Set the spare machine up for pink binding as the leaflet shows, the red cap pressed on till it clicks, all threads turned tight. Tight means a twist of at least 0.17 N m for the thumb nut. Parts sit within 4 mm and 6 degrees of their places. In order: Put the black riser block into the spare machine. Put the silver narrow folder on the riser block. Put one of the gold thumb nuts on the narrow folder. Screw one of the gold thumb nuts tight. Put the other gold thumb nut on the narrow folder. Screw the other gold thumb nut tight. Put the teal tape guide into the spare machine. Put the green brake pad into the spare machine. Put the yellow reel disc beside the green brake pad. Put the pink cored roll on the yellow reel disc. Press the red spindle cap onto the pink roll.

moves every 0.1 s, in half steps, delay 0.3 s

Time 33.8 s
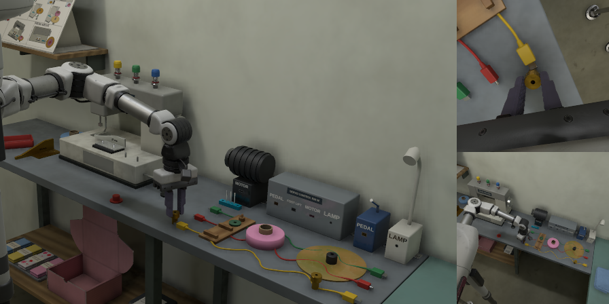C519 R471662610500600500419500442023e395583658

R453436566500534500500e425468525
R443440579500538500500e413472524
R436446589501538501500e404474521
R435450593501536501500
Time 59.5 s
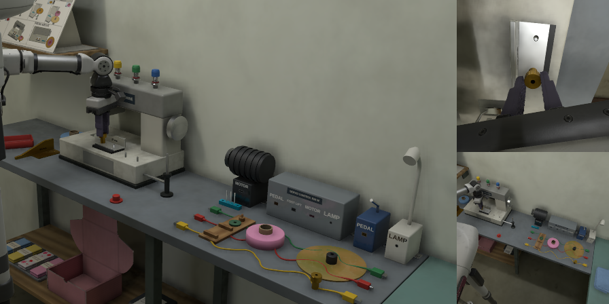C519 R404639710500600501455501411024e327575661

R500498497500624500500
R501498499500624500500
R501498499500624500500
R501498499501622501500
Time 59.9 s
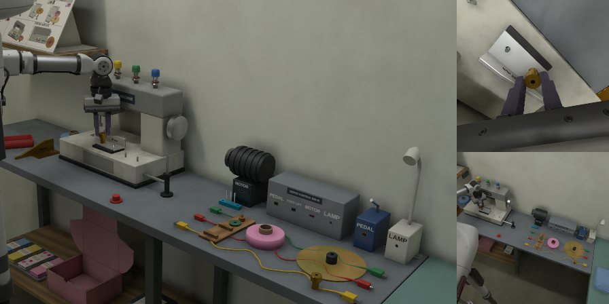C519 R404639710500600501402500479024e326576661

R501498499501614501510
R501498499501576501509
R501498499500524500500
R501498499499458501500e504506501
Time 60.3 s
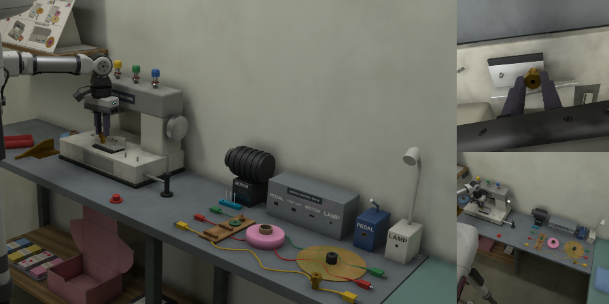C519 R404639710500600501422499562023e326577661

R501498499499406501500
R500500500500382500500
R500500500500378500500
R499500499499378499500
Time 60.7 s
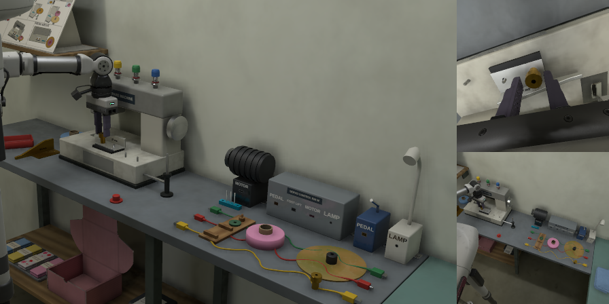C519 R404639710500600501422499562033e326578661

R500500500499378499500
R499500501500378500500
R500500500500378500500
R500500500500378500500
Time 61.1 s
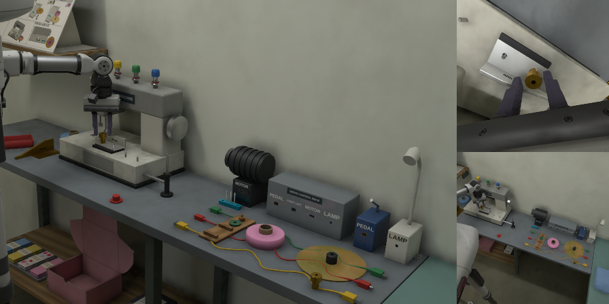C519 R404639710500600501402500478032e327577661

R500500500499386499485
R500500500500426500500
R500500500500478500500
R501500499500544500500
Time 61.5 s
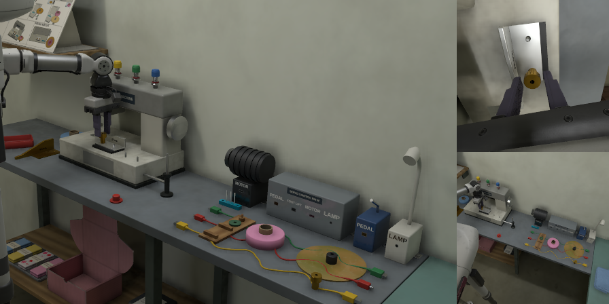C519 R404639710499600501455500411032e327575661

R500500497500596500500
R500500497500618500500
R500500497500624500490
R500500497500624500500
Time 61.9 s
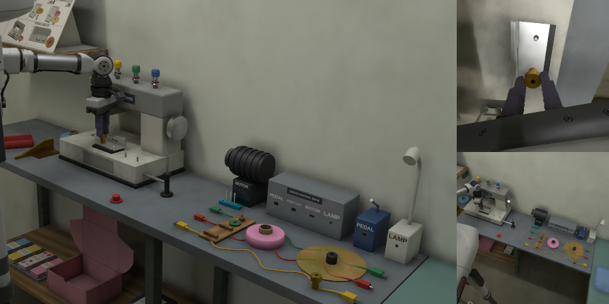C519 R404639710500600501455501411024e327574661

R500500497500624500500
R501500499501624501500
R501500499501624501500
R501500499500624500500
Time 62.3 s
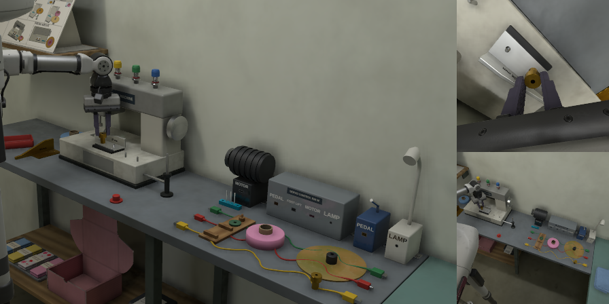C519 R404639710500600501402500479023e326576661

R501500499499616501510
R501500499500576500508
R501500499500524500500
R501500499500458500500
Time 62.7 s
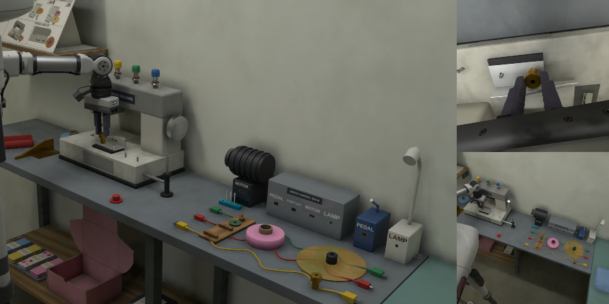C519 R404639710500600501422500562023e326577661

R501500499500408500500e501504501
R501500499500384500500
R501500499499378499500
R500500500499376499500
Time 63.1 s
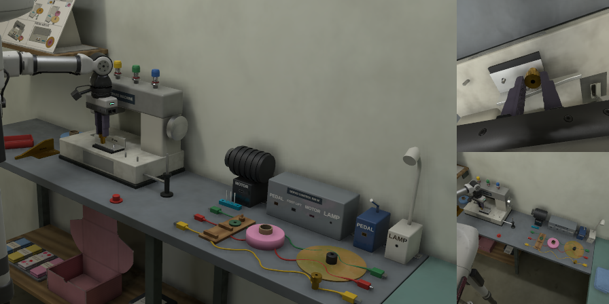C519 R404639710500600501422499562023e326577661

R499498501500376500500
R500500500500378500500
R501500499499378499500
R499500499499378499500
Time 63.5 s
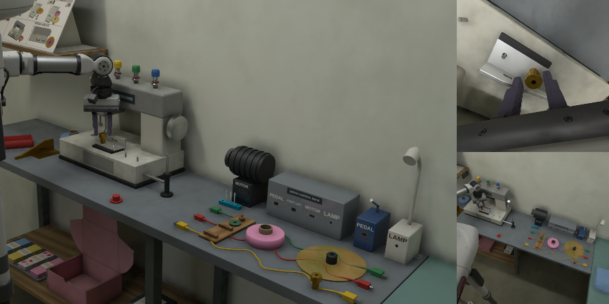C519 R404639710500600501402500478031e326577661

R499500501500386500486
R500500500500426500500
R500500500500478500500
R500500500500544500500
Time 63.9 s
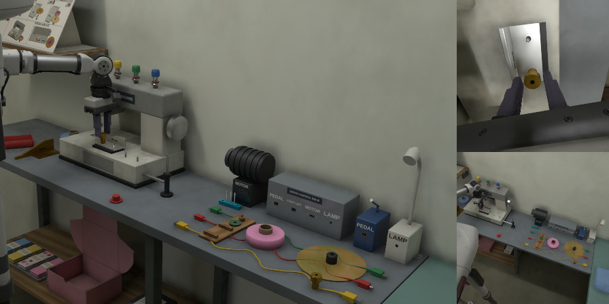C519 R404639710500600501455501411031e327576661

R500500497500594500500
R500500497500618500500
R499500499499624501500
R499500499500624500490
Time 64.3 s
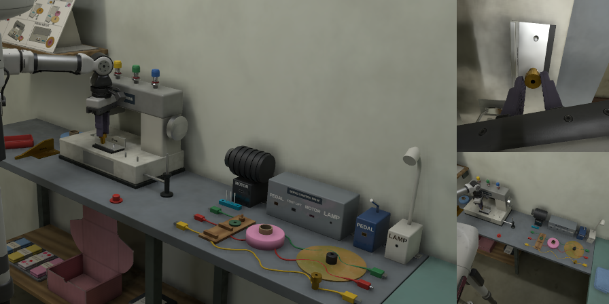C519 R404639710500600501454501411024e327575661

R500500500501622501500
R500500500501622501500
R501500499501622501500
R501500499501622501500
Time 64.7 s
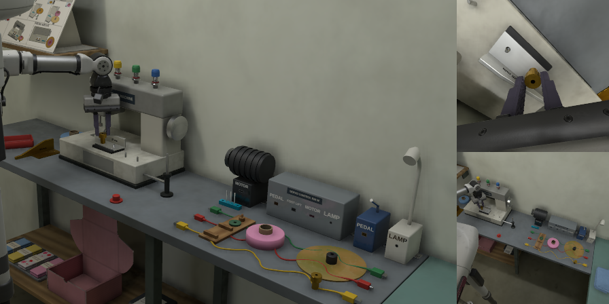C519 R404639710500600501402500480024e326576661

R501500499501614501500
R501500499501574501500
hold
hold
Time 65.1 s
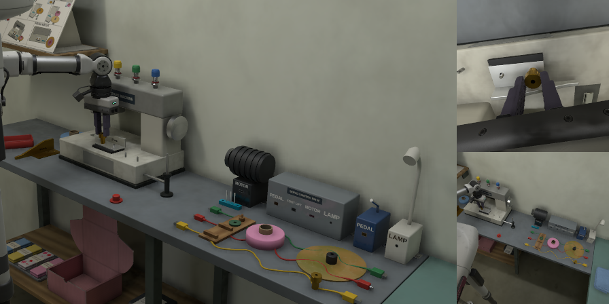C519 R404639710500600501422500563024e326577661

hold
R501498499499502501510
R501498499499494501508e504506501
R501498499500452500500
R500500500500406500500
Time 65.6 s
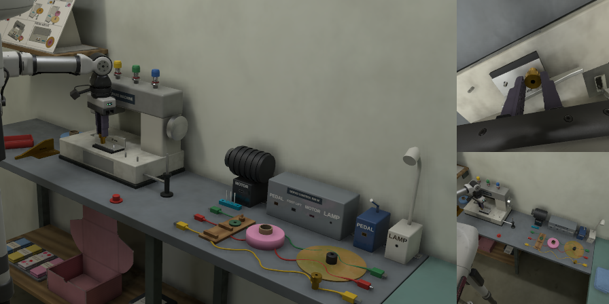C519 R404639710500600501438499578024e326577661

R499500501500382500500
R500502500500378500500
R500500500500378500500
R500498500499378499500
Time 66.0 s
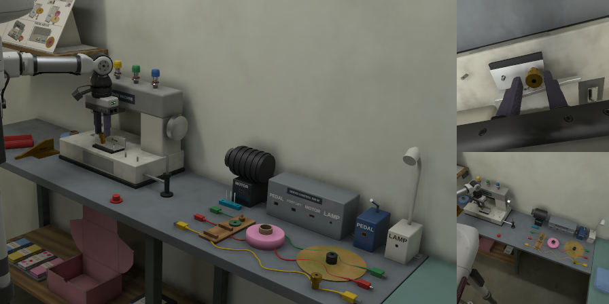C519 R404639710500600501416499554032e326578661

R500498500499378499500
R500500500500378500500
R500502500500378500500e501500501
R500502500499386499485
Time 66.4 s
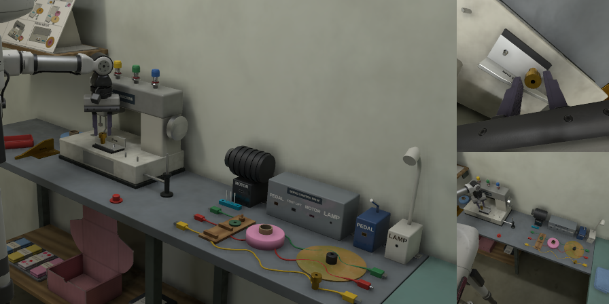C519 R404639710500600501405500468032e327576661

R500500500499426499500
R500500500500478500500
R500500500501538501500
R500500500500582500500
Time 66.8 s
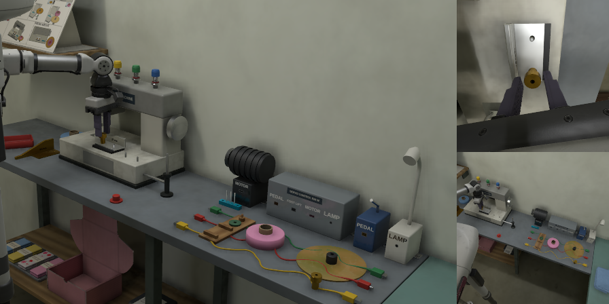C519 R404639710500600501463500407032e327575661

R500500497500604500500
R500500497500610500500
R500500497500610500500
R500500497500608500490
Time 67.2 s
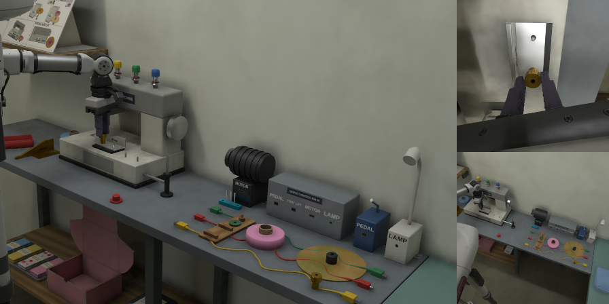C519 R404639710499600501448500414024e327575661

R500500497501608501500
R501500499501610501500
R501500499500610500500
R501500499499602501500
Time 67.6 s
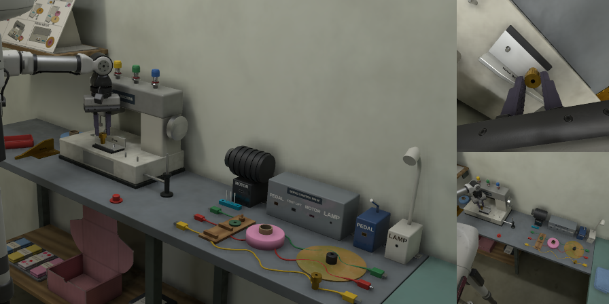C519 R404639710500600501403500477024e326576661

R500500497499564501500
R501500499500524500500
hold
hold
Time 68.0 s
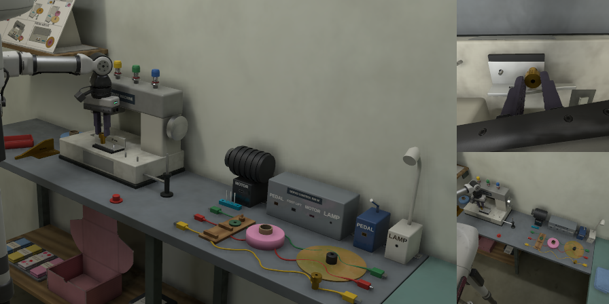C519 R404639710500600501415500552024e326577661

R501500499500528500500
R501500499500552500500
R501500499500540500500
R501500499500516500500
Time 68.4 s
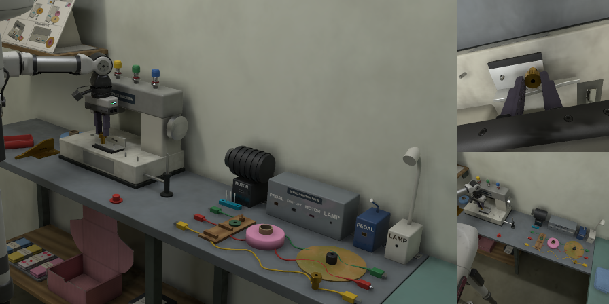C519 R404639710500600501420500560024e326577661

hold
hold
R501500499500500500516
R501500499500502500500
